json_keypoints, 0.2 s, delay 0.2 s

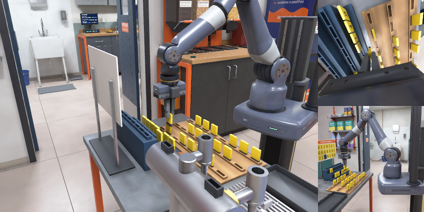R 492 -180 925, 0 0 -100, -96 26 0, 7. Base. Camera 1112 414 1281, -65 -68 -35, -72 69 -1
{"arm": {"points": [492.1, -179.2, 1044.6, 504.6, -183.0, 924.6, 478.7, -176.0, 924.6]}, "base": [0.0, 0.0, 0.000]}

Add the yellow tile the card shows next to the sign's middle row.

{"arm": {"points": [577.5, -156.4, 1054.6, 587.3, -159.2, 934.7, 568.1, -154.0, 934.6]}, "base": [0.1, -0.1, 0.000]}
